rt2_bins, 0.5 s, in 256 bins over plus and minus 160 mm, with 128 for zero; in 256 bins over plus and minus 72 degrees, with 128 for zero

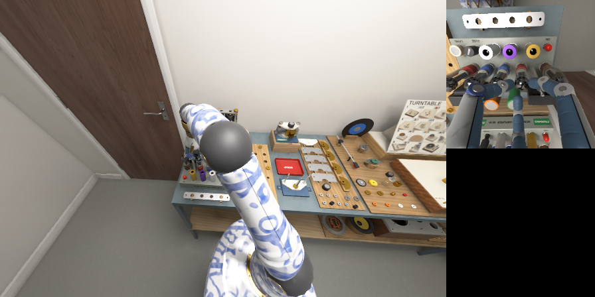R 475 302 1042, 1 0 -100, 53 85 0, 28, tips 0 -20 144, 21 12 145, -21 6 144. Base. Head 3 48. Camera 19 155 1612, 67 4 -74, 5 -100 0

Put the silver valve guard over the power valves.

0 128 128 132 128 128 128 192 128 125 129 129 129 129 128 131 129 128 128 128 128 128
